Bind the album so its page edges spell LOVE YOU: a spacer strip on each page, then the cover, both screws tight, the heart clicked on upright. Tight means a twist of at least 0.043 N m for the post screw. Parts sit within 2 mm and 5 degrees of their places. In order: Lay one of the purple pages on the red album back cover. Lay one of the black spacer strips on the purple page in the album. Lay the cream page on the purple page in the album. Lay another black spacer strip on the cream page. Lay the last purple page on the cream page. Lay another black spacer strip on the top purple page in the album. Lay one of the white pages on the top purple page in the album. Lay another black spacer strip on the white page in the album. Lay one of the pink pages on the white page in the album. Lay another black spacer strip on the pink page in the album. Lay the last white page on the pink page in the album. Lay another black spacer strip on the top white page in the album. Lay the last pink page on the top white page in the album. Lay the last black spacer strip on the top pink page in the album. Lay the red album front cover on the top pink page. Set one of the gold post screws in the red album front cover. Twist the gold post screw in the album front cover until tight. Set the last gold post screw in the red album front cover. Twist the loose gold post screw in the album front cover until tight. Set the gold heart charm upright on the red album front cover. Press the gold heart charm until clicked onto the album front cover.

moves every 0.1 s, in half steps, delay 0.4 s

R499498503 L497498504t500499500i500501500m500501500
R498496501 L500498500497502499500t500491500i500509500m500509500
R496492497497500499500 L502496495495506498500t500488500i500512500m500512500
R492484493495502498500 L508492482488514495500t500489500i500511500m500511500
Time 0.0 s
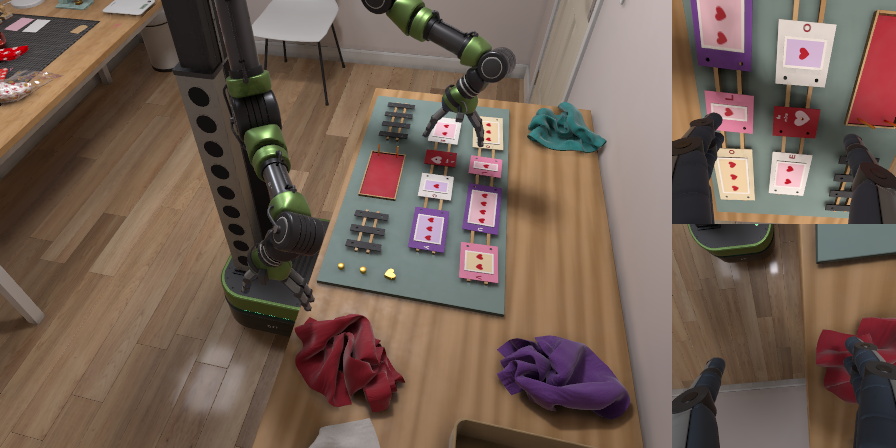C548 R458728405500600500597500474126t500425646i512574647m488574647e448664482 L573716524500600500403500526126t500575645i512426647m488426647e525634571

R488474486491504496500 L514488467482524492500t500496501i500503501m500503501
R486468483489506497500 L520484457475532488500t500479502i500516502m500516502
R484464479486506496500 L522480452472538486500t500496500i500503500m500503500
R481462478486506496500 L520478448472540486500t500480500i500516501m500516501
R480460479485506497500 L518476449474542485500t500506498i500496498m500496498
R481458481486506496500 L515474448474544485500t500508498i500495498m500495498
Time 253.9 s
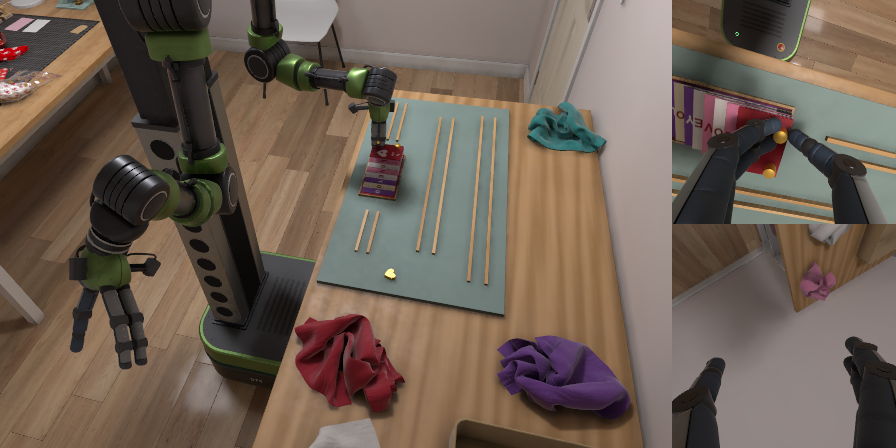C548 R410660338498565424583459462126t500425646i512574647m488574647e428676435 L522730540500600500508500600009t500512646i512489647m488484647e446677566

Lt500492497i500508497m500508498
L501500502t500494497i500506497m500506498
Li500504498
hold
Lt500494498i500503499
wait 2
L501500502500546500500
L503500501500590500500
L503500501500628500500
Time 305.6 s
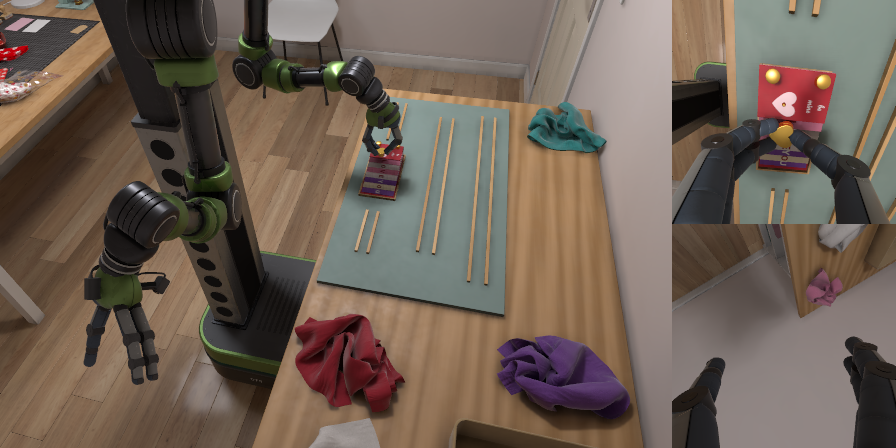C548 R409672338498565424583459462126t500425646i512574647m488574647e428688436 L524726524500600500597500476013t500515645i512486646m488485646e435687573

hold
hold
L500500500
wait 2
L503502514
L506502524497498499500
L509506534
L508508532497496499500
L505510527
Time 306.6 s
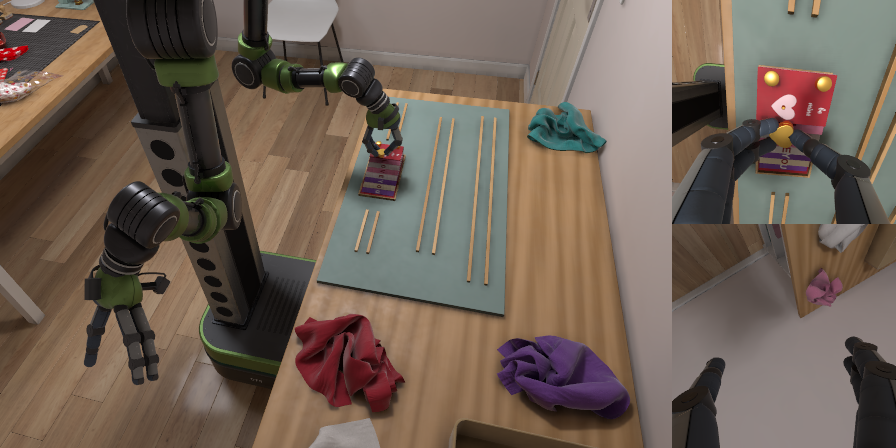C548 R410672338498565424583459462126t500425646i512574647m488574647e428688436 L524727524500600501597500476013t500515645i512486646m488485646e435687573

L503510519500498500500
L501510511
L500510504
L499510503
L499508503
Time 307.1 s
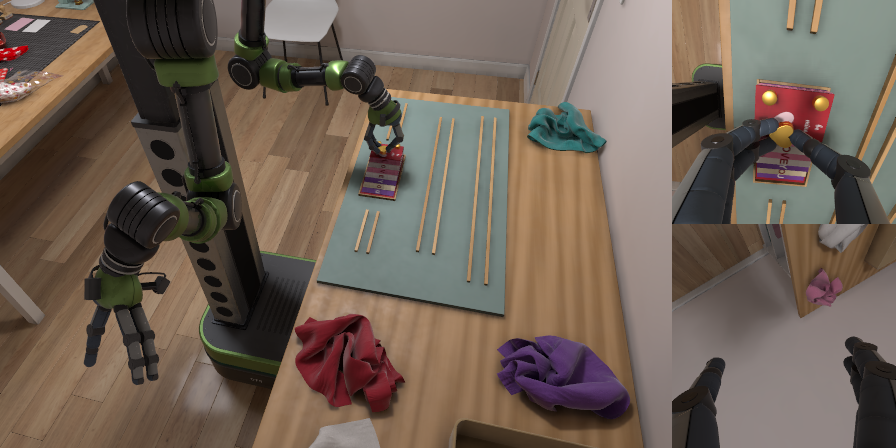C548 R410672338498565424583459462126t500425646i512574647m488574647e428688436 L525729529500600499597500478013t500515645i512486646m488485646e432686572

L499506503
Lt500495499i500505499m500504499
Lt500498500i500502500m500501500
Lt500501500i500499500m500499500
Lt500502500i500498500m500498500
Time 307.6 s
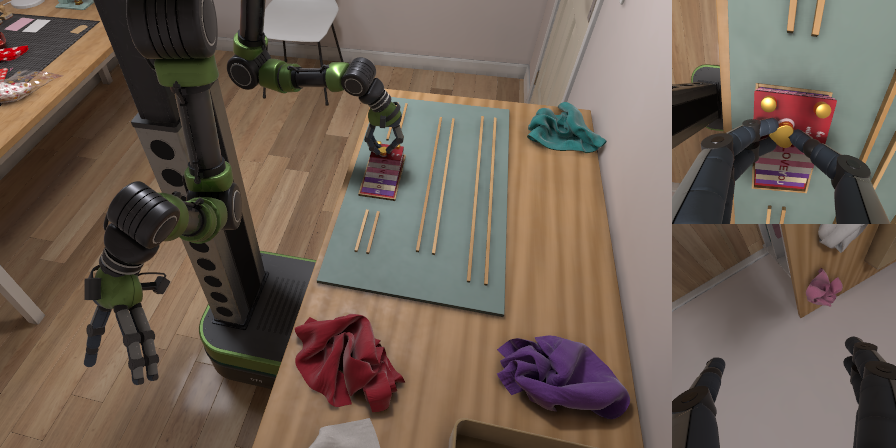C548 R410672338498565424583459462126t500425646i512574647m488574647e428688436 L525731530500600500598500478013t500515645i512486646m488485646e432686572

Lt500503500i500497500m500497500
Lt500504500i500496500m500496500
Lt500508500i500492500m500492500
Lm500494500
hold
hold
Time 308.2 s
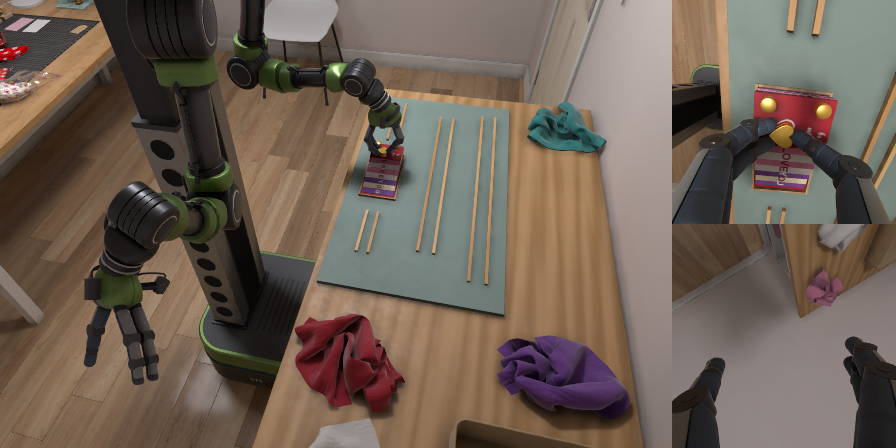C548 R410672338498565424583459462126t500425646i512574647m488574647e428688436 L525731530500600500598500478018t500518645i512483647m488483646e431686572

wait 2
L500488500
L498476501
L492470502
L485470506
L472480508
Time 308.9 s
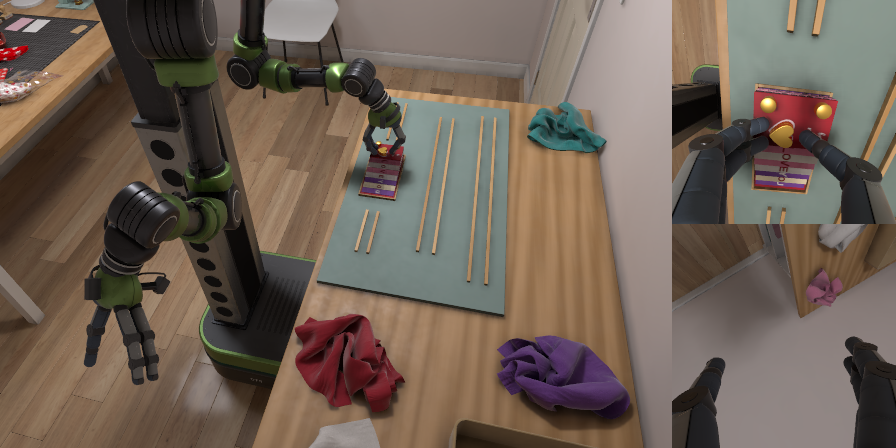C548 R410672338498565424583459462126t500425646i512574647m488574647e428688436 L525731530500600500598500478032t500525645i512476647m488476646e431686572

L464488510
L464498510
L472504510
L483510507
L490512503
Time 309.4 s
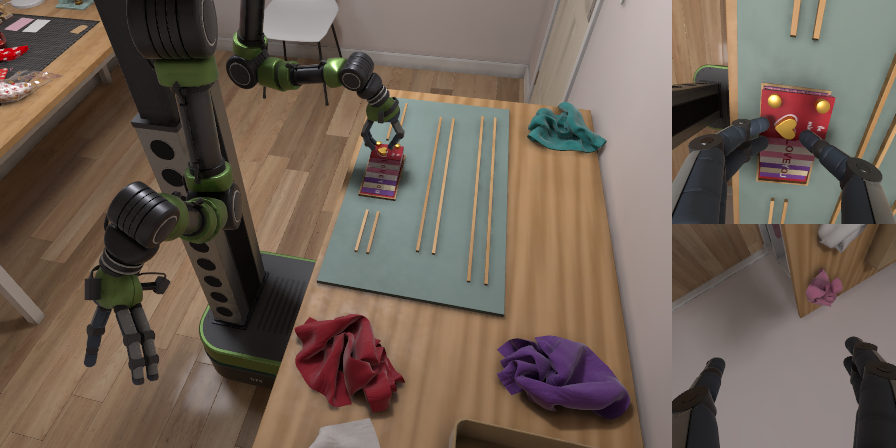C548 R410672338498565424583459462126t500425646i512574647m488574647e428688436 L524726530500600500598499478032t500525645i512476647m488476646e431686573

L496516502
L498520501
L499522503
L499524503
L496530502
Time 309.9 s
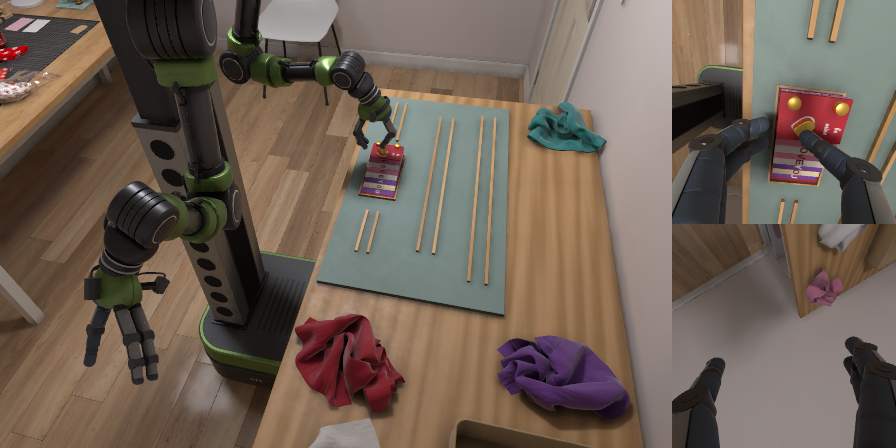C548 R409672338498565424583459462126t500425646i512574647m488574647e428688436 L519727532500600500598500478032t500525645i512476647m488476646e426684576

L496534502t500502501
L495534503t500503502
Lt500504503
L493532504t500506504
L493530504t500507504
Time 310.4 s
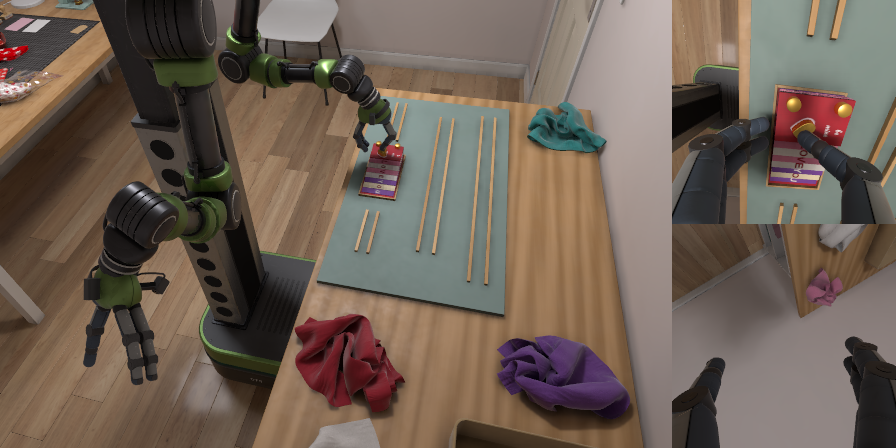C548 R409672338498565424583459462126t500425646i512574647m488574647e428688436 L519729531502600499597498478030t500523644i512476647m488476646e426683576

L493518504
L495506503t500508505
L496490505t500508505
L497474504t500508504
L501458502
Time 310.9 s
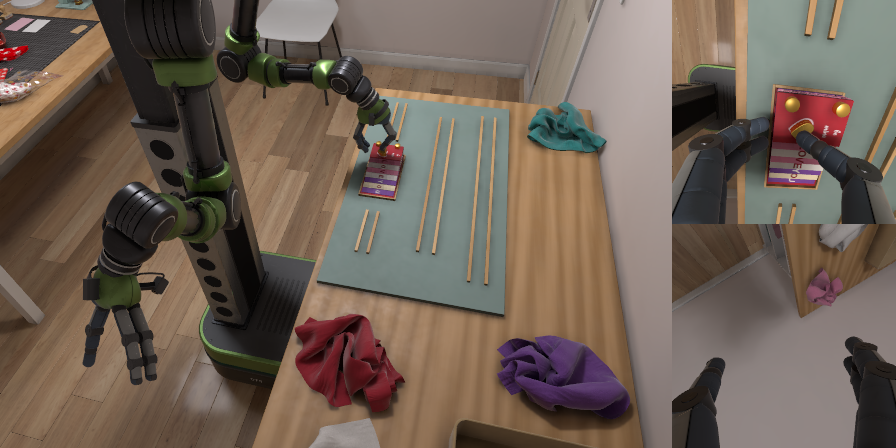C548 R409672338498565424583459462126t500425646i512574647m488574647e428688436 L519729531504600499597495478029t500522643i512476647m488476646e425683577

L501448502t500501499
L498456501t500496498
Lt500495497
hold
hold
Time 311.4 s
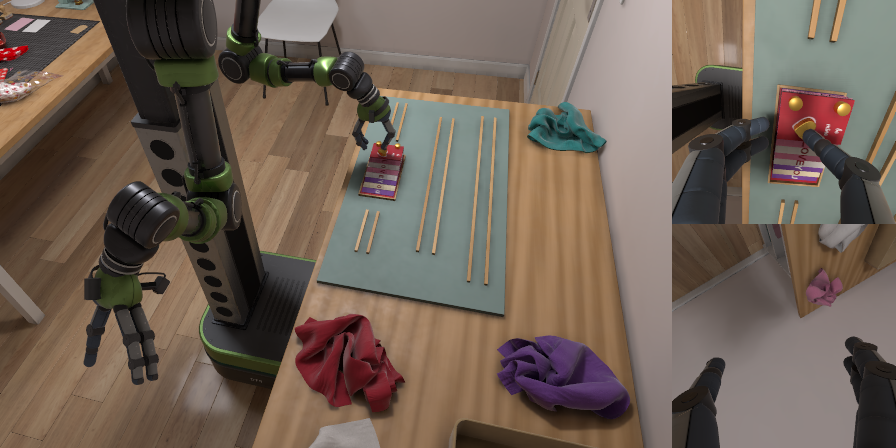C548 R410672338498565424583459462126t500425646i512574647m488574647e428688435 L519726532501600499598499478038t500531648i512476647m488476646e426684576

hold
hold
L501488502t500509500i500491500m500491500
L501474502t500513500i500486500m500486500
L501454502t500512500i500488500
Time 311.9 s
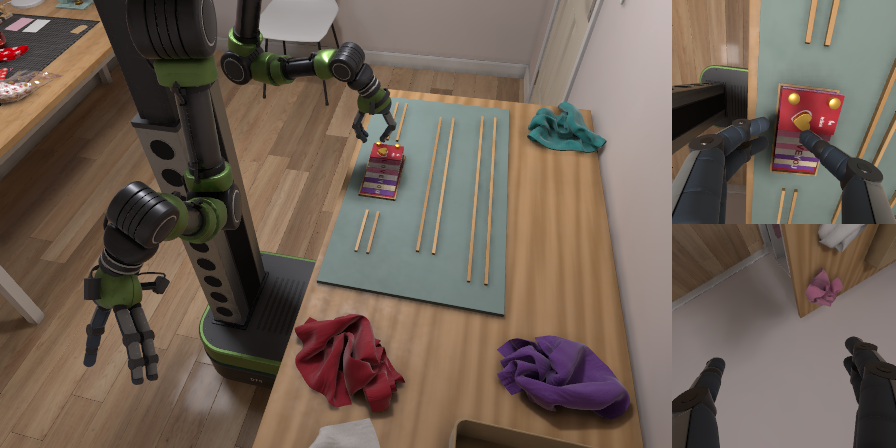C548 R410672338498565424583459462126t500425646i512574647m488574647e428688436 L518721532500600500598500478033t500526645i512476647m488476646e427684576

L498444501
L498440501
L498444501
L499454503
L499466503
L499480503
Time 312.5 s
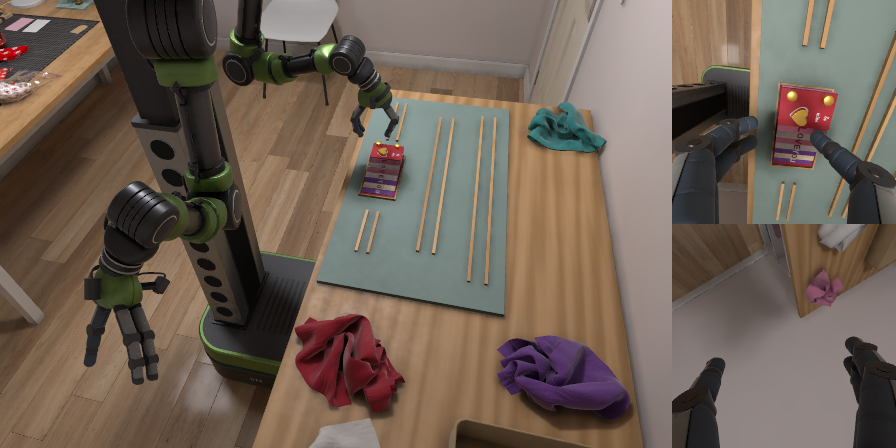C548 R410672338498565424583459462126t500425646i512574647m488574647e428688436 L519715532500600500598500478058t500538645i512463647m488463646e429685575

hold
hold
hold
hold
hold
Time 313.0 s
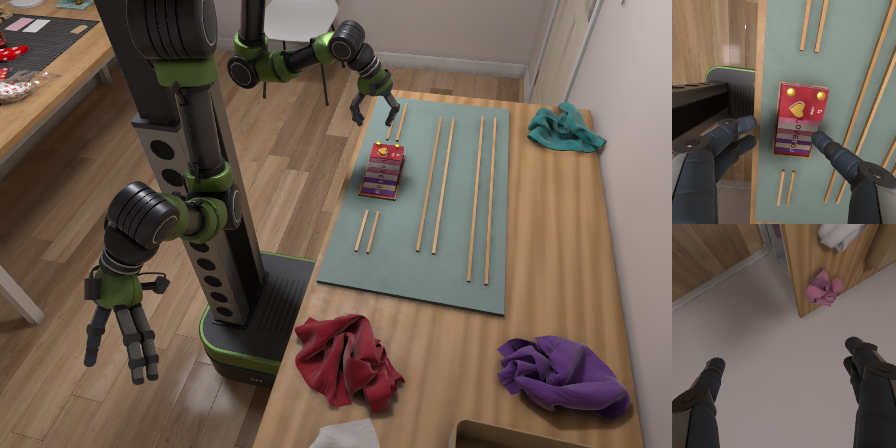C548 R410672338498565424583459462126t500425646i512574647m488574647e428688436 L519706532500600500598500478060t500539645i512462647m488462646e432686573

hold
hold
hold
hold
hold
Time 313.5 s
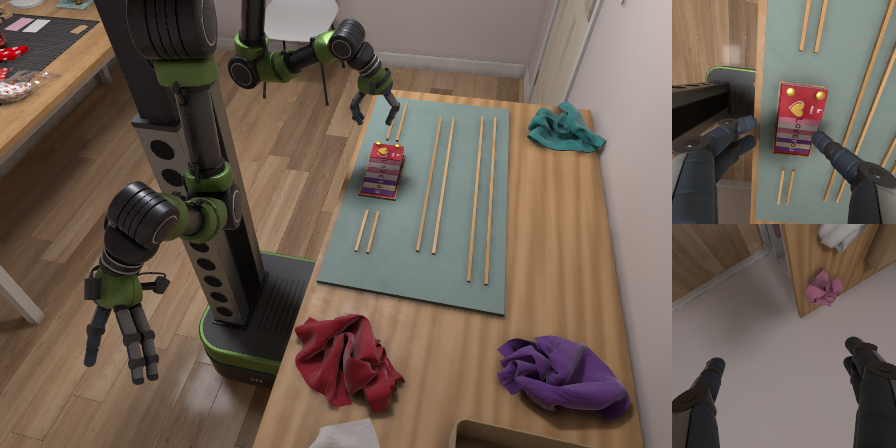C548 R410672338498565424583459462126t500425646i512574647m488574647e428688436 L519706532500600500598500478060t500539645i512462647m488462646e432686573

hold
hold
hold
hold
hold
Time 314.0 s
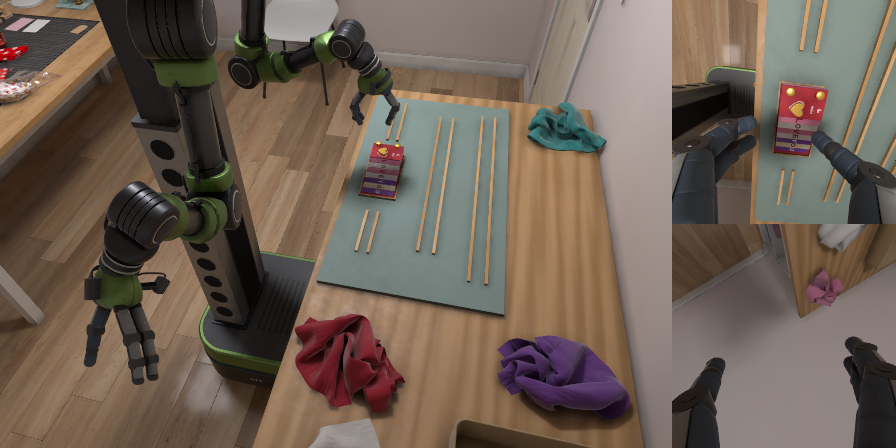C548 R410672338498565424583459462126t500425646i512574647m488574647e428688436 L519706532500600500598500478060t500539645i512462647m488462646e432686573

done
